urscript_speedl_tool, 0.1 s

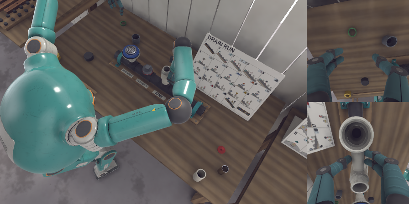R 117 924 601, -2 100 -2, -62 -3 -79, 29, tips 0 -23 144, 12 23 146, -12 23 147. L -215 937 1107, 1 100 0, 64 -1 -77, 69, tips 0 44 145, 12 -43 146, -12 -42 146. Base. Camera 1101, 0 89 45, 100 -1 0

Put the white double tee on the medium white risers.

speedl(in_tool([0.002, -0.003, -0.168, 0.00, 0.00, 0.00]), a=5) # right
rq_move(175) # right
set_thumb([0.000, -0.048, 0.010]) # right
set_index([0.000, 0.037, 0.000]) # right
set_middle([0.000, 0.037, 0.000]) # right
speedl(in_tool([0.000, 0.000, 0.000, 0.00, 0.00, 0.00]), a=5) # left
rq_move(114) # left
set_thumb([0.000, 0.000, 0.000]) # left
set_index([0.000, 0.000, 0.000]) # left
set_middle([0.000, 0.000, 0.000]) # left
set_base([0.000, 0.000, 0.00])
